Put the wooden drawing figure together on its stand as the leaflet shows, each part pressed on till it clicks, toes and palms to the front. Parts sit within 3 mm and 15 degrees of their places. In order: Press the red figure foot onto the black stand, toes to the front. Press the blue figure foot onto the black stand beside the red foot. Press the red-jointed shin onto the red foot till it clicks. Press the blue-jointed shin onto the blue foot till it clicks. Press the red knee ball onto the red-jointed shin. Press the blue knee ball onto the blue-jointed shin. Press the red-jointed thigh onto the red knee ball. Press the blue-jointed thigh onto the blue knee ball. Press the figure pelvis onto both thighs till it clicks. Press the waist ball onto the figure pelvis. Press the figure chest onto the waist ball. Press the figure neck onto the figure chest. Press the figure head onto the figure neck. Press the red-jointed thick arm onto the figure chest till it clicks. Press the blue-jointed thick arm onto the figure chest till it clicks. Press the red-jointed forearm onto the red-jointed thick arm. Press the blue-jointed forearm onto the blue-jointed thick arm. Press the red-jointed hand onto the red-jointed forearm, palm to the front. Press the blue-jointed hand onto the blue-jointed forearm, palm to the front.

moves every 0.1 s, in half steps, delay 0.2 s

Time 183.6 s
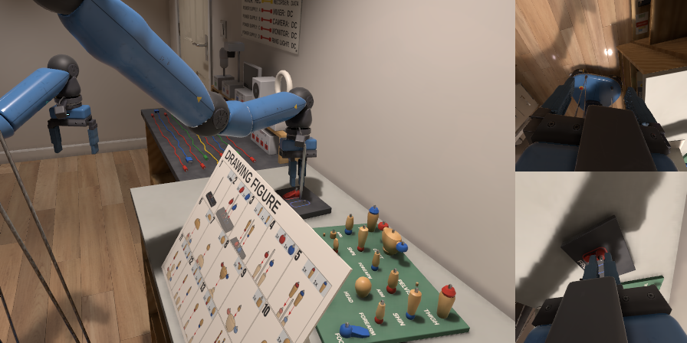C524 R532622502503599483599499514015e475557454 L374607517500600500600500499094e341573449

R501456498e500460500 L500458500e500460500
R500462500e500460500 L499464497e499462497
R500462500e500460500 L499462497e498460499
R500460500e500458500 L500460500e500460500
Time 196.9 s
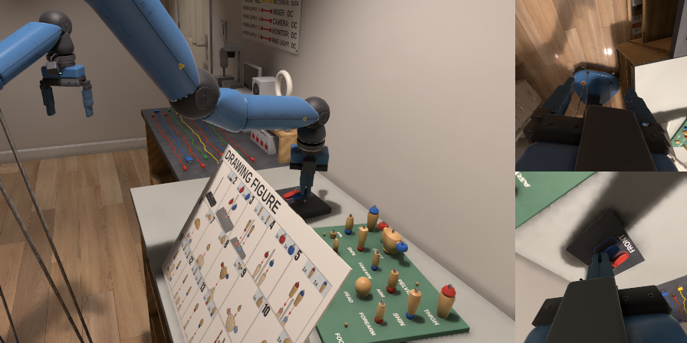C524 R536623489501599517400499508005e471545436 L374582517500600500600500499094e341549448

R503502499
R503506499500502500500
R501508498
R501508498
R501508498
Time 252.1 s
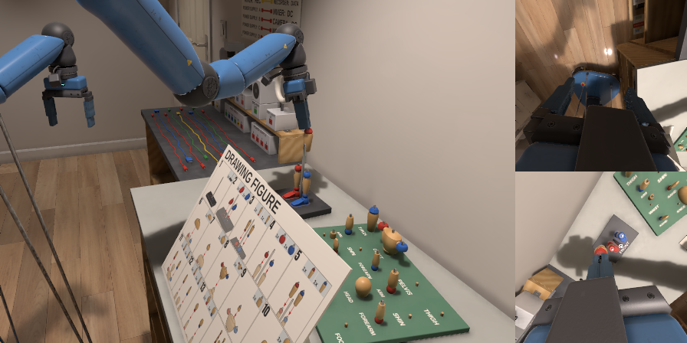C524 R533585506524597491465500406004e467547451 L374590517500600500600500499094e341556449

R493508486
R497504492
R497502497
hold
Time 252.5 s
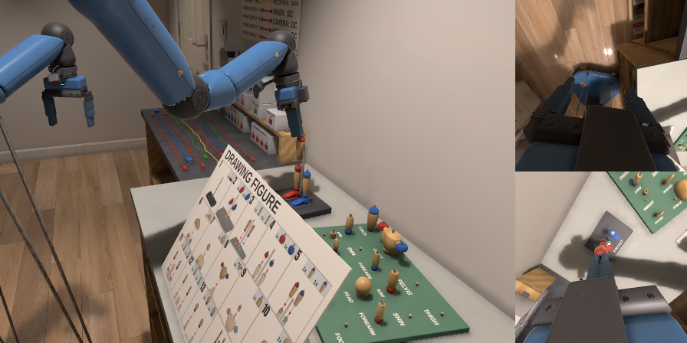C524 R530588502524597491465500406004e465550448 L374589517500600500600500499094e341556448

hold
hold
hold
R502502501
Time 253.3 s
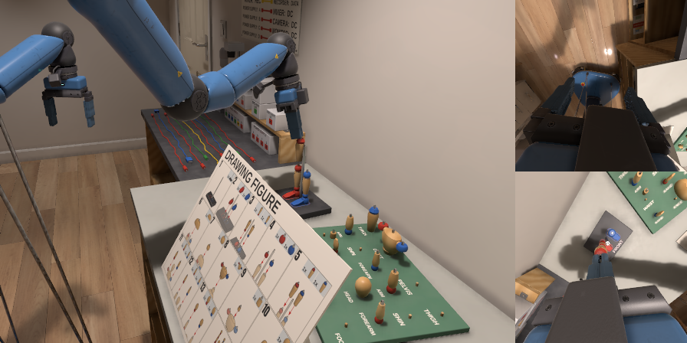C524 R530589502524597491465500406004e464550448 L374589517500600500600500499094e341556448

R500508500
R500508500
R500508500
R498508499
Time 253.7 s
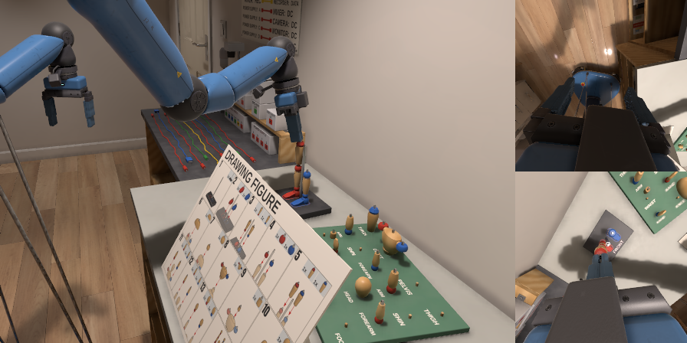C524 R530591502524597491465500406004e464550448 L374589517500600500600500499094e341556448

R498508499
R500508500
R500512500
R500516500
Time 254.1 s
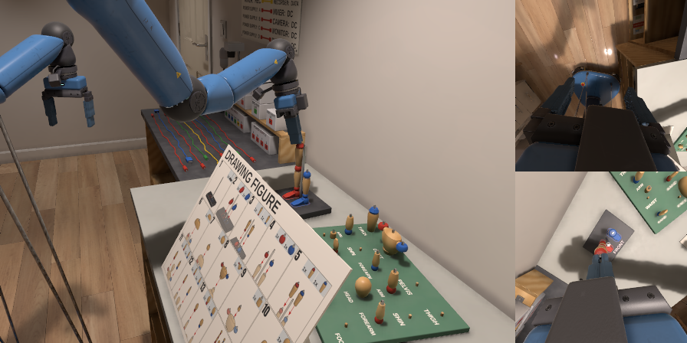C524 R530592502525596491465500406004e464550448 L374589517500600500600500499094e341556448

R500518500
R500520500
R504502501500500500500
R500502500499500502500
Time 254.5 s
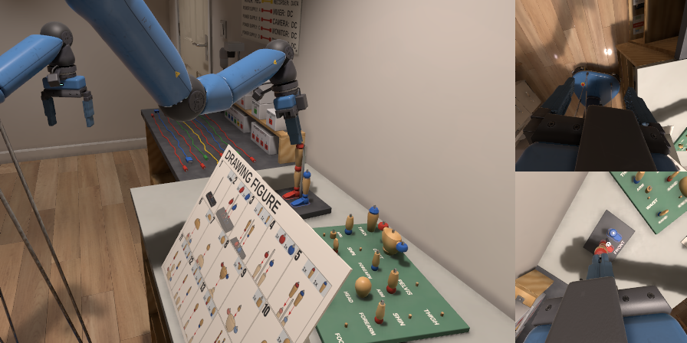C524 R530593502526596491465501406004e464550448 L374589516500600500600500499094e341556448

R502502501
hold
hold
hold
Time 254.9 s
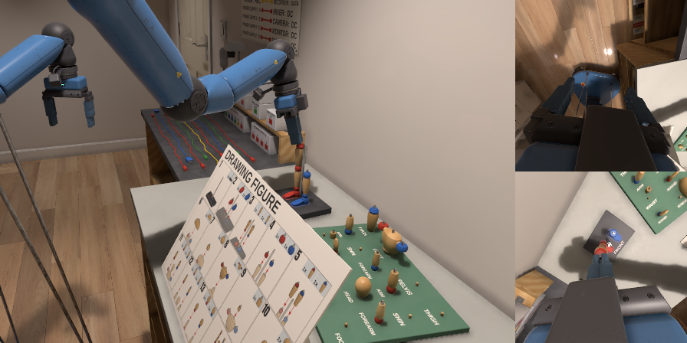C524 R530593502525596491465500407004e464550448 L374589517500600500600500499094e341556449

R500502500502500501510
R498502499501500503500
hold
hold
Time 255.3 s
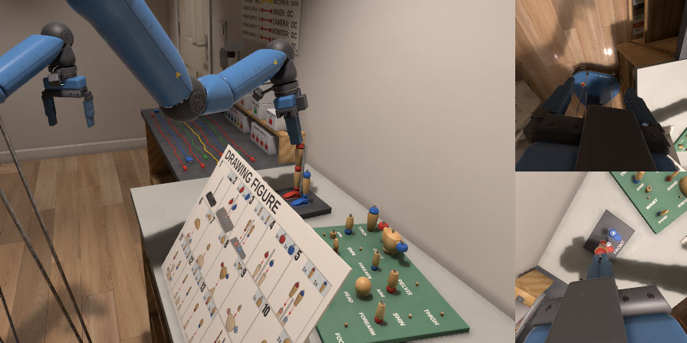C524 R530593502525597491465500407004e464550448 L374589517500600500600500499094e341556448

hold
hold
hold
R501490498
R501476498500498500500
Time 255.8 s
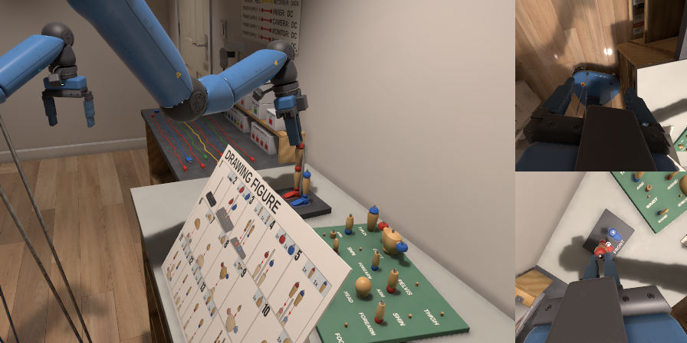C524 R530593502524597491465500406014e464550448 L374589517500600500600500499094e341556449

R511468489500492500500
R527468476499482502500
R538476463501474503500
R545486456501468503500
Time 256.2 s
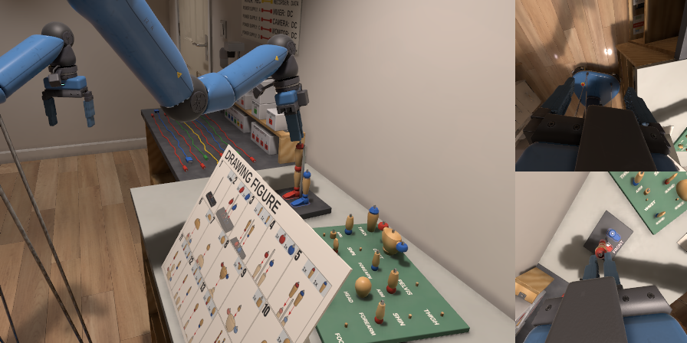C524 R531588500524597492469500405014e466550447 L374589517500600500600500499094e341556449

R547500452499466504500
R549508453499466504500
R549518453501466503500
R547526452501466503500
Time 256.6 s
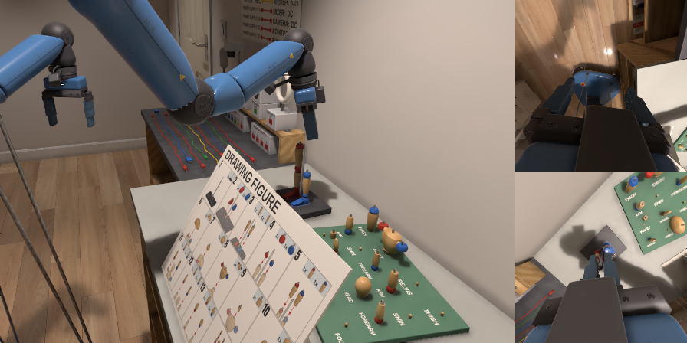C524 R541586490523597498493500400014e470550441 L374589517500600500600500499094e341556448

R547532452499466502500
R547538452499466502500
R547540452499466502500
R547540452499466502500
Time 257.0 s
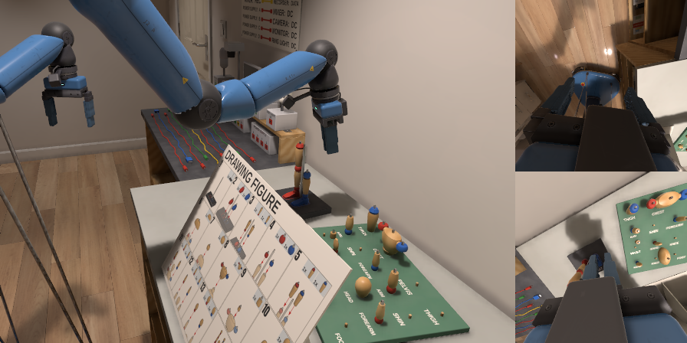C524 R552592480520598504519500402014e475550435 L374589517500600500600500499094e341556448

R547540452499466502500
R546540454499466504500
R544538455497468501500
R540534458497470501500
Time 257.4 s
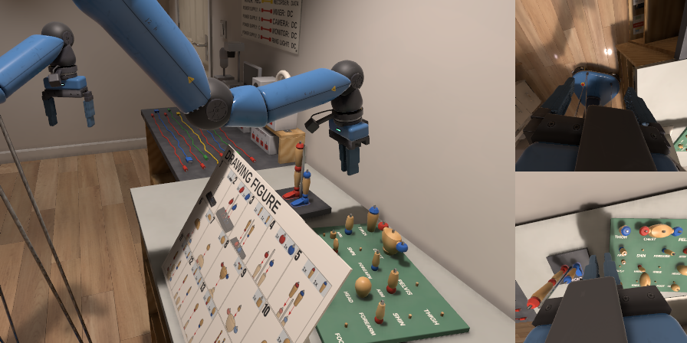C524 R563602469516598508544500410014e482547431 L374589517500600500600500499094e341556448

R533528466499476502500
R526520474500482500500
R516514482498488499500
R511506489500492500500
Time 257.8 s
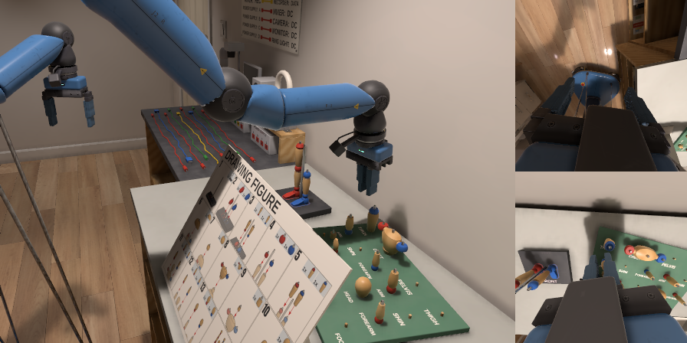C524 R571609461513599511562500421014e489542428 L374589517500600500600500499094e341556448

R505504493500496500500
R504502495500498500500
hold
hold
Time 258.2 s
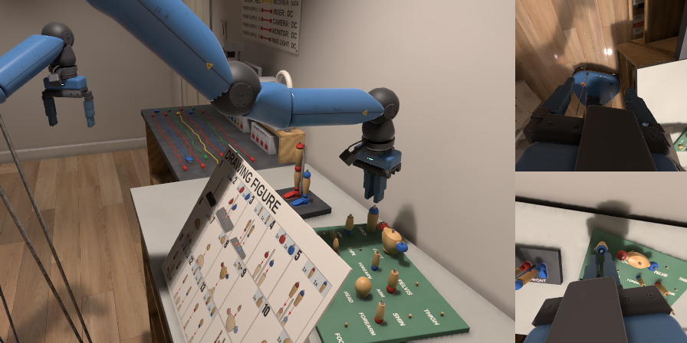C524 R573611459512599511566500425014e491540428 L374589517500600500600500499094e341556448

hold
R500500500
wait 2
R500512500
R499524502501500498500
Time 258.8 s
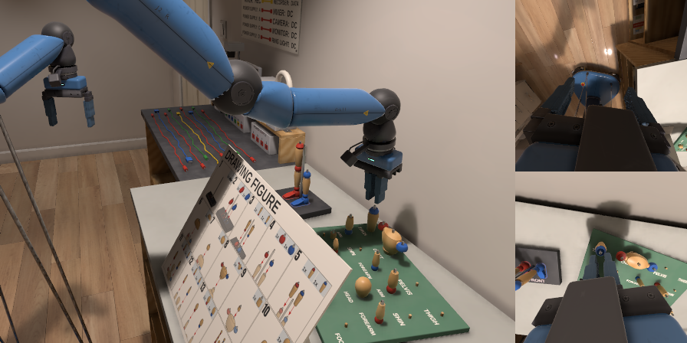C524 R573611459512599511566500425014e491540428 L374589517500600500600500499094e341556448

R499526502
R499522502
R500514500
R500508500
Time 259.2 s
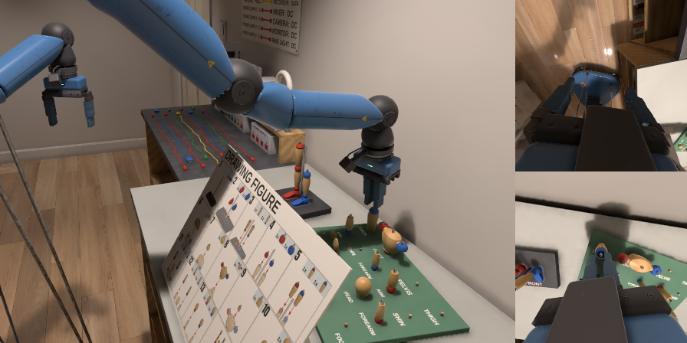C524 R573616459513599511566500425014e492539428 L374589517500600500600500499094e341556448

hold
hold
R500500500500500500486
hold
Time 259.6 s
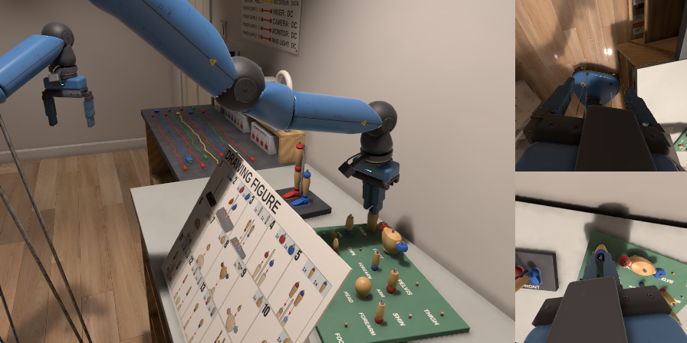C524 R573617459513599511566500425014e492539428 L374589517500600500600500499094e341556448

hold
hold
hold
hold
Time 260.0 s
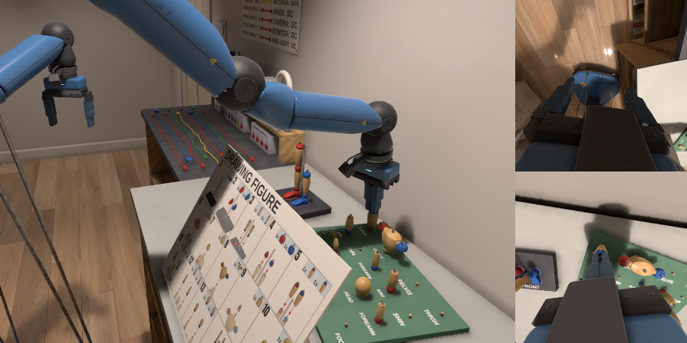C524 R573617459513599511566500425005e493538428 L374589517500600500600500499094e341556448

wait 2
R500496500 L500496500
R500484500e500484500 L500484500e500484500
R500466500e498468499 L500466500e500466500
R501452498e496462499 L500454500e500458500
R499452497e496464499 L499452497e501460503
